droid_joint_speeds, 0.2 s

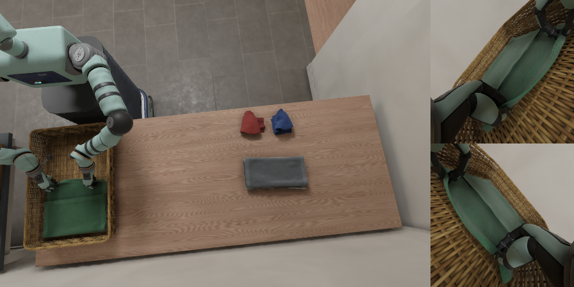R joints 106 45 -120 108 47 -56 128, 540 -99 23, 8 1 -100, 99 15 8, 1, tips 13 35 102, 17 48 104, 4 48 104. L joints 95 49 -106 107 50 -61 115, 544 97 24, 7 -1 -100, -98 18 -8, 0, tips 15 -36 102, 18 -48 104, 3 -50 104. Torso joints 211. Base. Camera 643 700 1186, -20 0 -98, 9 100 -1

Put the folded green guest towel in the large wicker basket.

[0.05, 0.10, 0.07, 0.13, -0.10, -0.14, 0.08, 1.00, 0.004, 0.006, 0.000, 0.000, 0.000, 0.000, 0.000, 0.000, 0.000, 0.02, 0.10, 0.07, 0.17, -0.15, -0.19, 0.16, 1.00, -0.001, -0.001, 0.005, 0.000, 0.000, 0.000, 0.000, 0.000, 0.000, 0.001, 0.000, 0.000, 0.00]
